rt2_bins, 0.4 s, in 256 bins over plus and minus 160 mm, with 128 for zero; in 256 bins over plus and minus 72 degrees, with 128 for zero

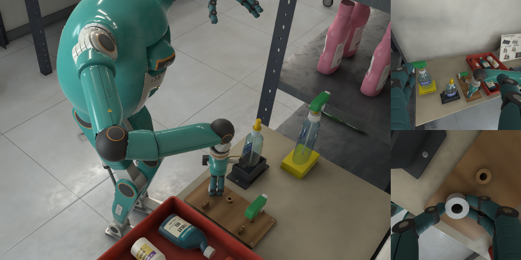R 475 -279 30, 0 1 -100, 43 -90 0, 28, tips 0 -23 145, 12 22 146, -12 23 146. L 406 -46 494, 71 -56 -42, -60 -80 5, 126, tips 0 75 145, 12 -74 147, -12 -74 147. Base. Camera 723 -1152 1090, -26 69 -68, 92 40 6

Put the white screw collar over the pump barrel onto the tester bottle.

0 129 130 159 128 128 129 228 128 129 128 128 127 128 128 127 128 128 128 128 128 128 128 0 128 128 128 128 128 128 128 128 128 128 128 128
